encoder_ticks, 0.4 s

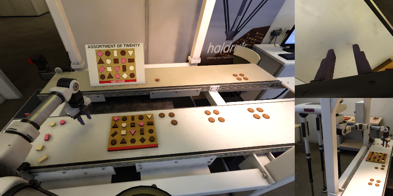R joints -77 87 89 90 92 91 109, 713 293 60, -1 -1 -100, 85 -53 -1, 34. Torso joints 620. Base. Head -4 42. Camera 253 -6 618, 74 -5 -67, -7 -100 0
1176,3036,3063,3068,3099,3088,3289,34,620,0,0,2048,2004,2530

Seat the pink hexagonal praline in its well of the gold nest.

1218,3032,3055,2843,3115,3081,3288,34,620,0,0,2048,2004,2531
